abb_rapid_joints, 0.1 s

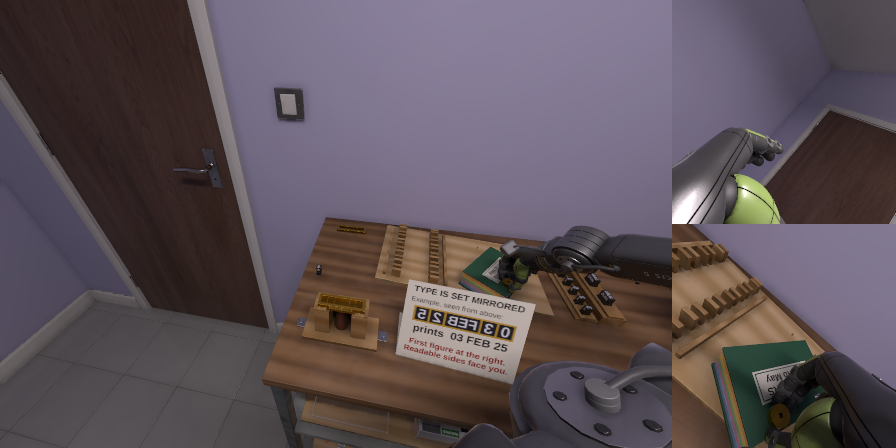R joints 62 120 -93 107 -116 31 -130, 241 -648 72, -1 0 -100, 75 -67 -1, 21, tips 15 28 124, 24 64 125, 6 63 125, -10 40 66, -21 39 60. L joints 20 37 58 140 69 -71 78, 340 378 493, 75 -65 13, -57 -73 -38, 96, tips 15 12 123, 21 -106 124, 4 -106 125, -13 -107 122, -28 -104 102. Torso joints 439. Base. Head -33 36. Camera 93 -48 574, 68 -44 -59, -54 -84 0
T_ROB_R: MoveAbsJ [62.4,119.9,-93.0,106.8,-116.1,30.9,-130.0], vmax, fine, tool0;
T_ROB_R: g_MoveTo 20.7;
T_ROB_R: Set_thumb [14.6,27.8,124.5];
T_ROB_R: Set_index [23.6,64.2,125.2];
T_ROB_R: Set_middle [6.2,62.9,125.5];
T_ROB_R: Set_ring [-9.6,40.2,66.1];
T_ROB_R: Set_little [-21.3,38.8,59.8];
T_ROB_L: MoveAbsJ [19.9,37.1,57.9,140.3,69.3,-70.7,77.9], vmax, fine, tool0;
T_ROB_L: g_MoveTo 96.0;
T_ROB_L: Set_thumb [15.0,12.0,123.1];
T_ROB_L: Set_index [21.1,-105.6,124.2];
T_ROB_L: Set_middle [4.0,-106.2,125.3];
T_ROB_L: Set_ring [-12.6,-106.9,121.5];
T_ROB_L: Set_little [-28.1,-104.4,102.2];
Set_torso [438.5];
Set_base [0.0,0.0,0.0];
Set_head [-32.9,36.0];

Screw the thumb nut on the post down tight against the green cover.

T_ROB_R: MoveAbsJ [65.9,119.1,-94.5,108.2,-122.5,37.1,-119.8], vmax, fine, tool0;
T_ROB_R: g_MoveTo 2.4;
T_ROB_R: Set_thumb [17.1,48.8,117.5];
T_ROB_R: Set_index [22.1,55.2,122.2];
T_ROB_R: Set_middle [5.7,53.4,120.9];
T_ROB_R: Set_ring [-9.6,40.2,64.1];
T_ROB_R: Set_little [-20.8,38.8,57.7];
T_ROB_L: MoveAbsJ [19.9,37.0,57.9,140.4,69.2,-70.6,77.9], vmax, fine, tool0;
Set_base [-0.1,-0.1,0.0];
Set_head [-32.8,35.9];
